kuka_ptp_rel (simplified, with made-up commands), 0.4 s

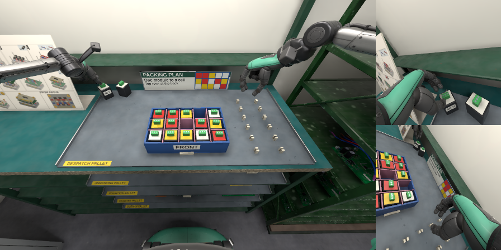R joints 113 62 -107 96 103 -51 -9, 556 -230 162, 0 0 -100, 76 65 0, 25, tips 15 26 125, 24 67 126, 6 66 126, -10 40 66, -21 40 59. L joints 103 52 -112 73 48 -45 96, 707 402 114, 39 -10 -92, -69 -69 -22, 25, tips 15 -27 124, 24 -67 125, 7 -67 125, -10 -40 66, -21 -39 60. Torso joints 269. Base. Head -1 43. Camera 125 -1 461, 66 -1 -75, -1 -100 0

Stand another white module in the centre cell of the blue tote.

R: PTP_REL {A1 0.03, A2 0.03, A3 -0.01, A4 0.08, A5 -0.04, A6 0.00, A7 0.06}
L: PTP_REL {A1 -3.41, A2 -3.22, A3 0.51, A4 -5.32, A5 -0.49, A6 2.69, A7 0.62}
L: GRIP(17.6)
L: SET_thumb({thumb_x -0.1, thumb_y -4.9, thumb_z 0.0})
L: SET_index({index_x 0.0, index_y 3.0, index_z 0.0})
L: SET_middle({middle_x -1.1, middle_y 4.4, middle_z -0.4})
